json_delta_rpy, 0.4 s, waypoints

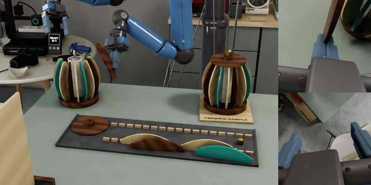R 599 199 1072, -17 50 -85, 61 73 31, 94. L 329 381 978, 9 69 -72, 88 -40 -27, 5. Base. Camera 117 1900 1593, 6 -90 -43, -100 -6 -2

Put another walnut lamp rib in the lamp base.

{"right": {"position": {"x": 0.2, "y": 0.2, "z": -0.2}}, "left": {"position": {"x": 71.0, "y": -58.5, "z": -14.3}, "rotation": {"roll": 5.9, "pitch": -14.5, "yaw": 6.9}, "grip": 0.00}, "base": {"forward": 0.0, "left": -0.1, "turn_left": 0.0}}
